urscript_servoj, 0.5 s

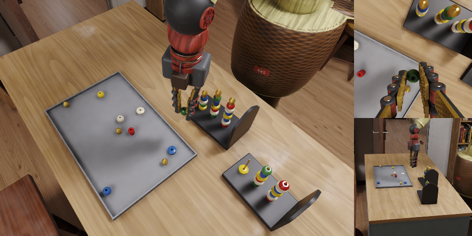R joints 9 16 33 87 0 43 -22, 604 -94 162, 0 0 -100, -23 97 0, 20. Torso joints 293. Base. Camera 920 93 668, -46 -31 -83, -55 84 0
servoj([0.1626, 0.2862, 0.5791, 1.5145, -0.0053, 0.7573, -0.3867])
rq_move(216)
set_torso([0.293])
set_base([0.000, 0.000, 0.0000])

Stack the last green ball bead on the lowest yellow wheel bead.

servoj([0.0572, 0.2588, 0.5713, 1.5312, 0.0001, 0.7795, -0.6614])
rq_move(221)
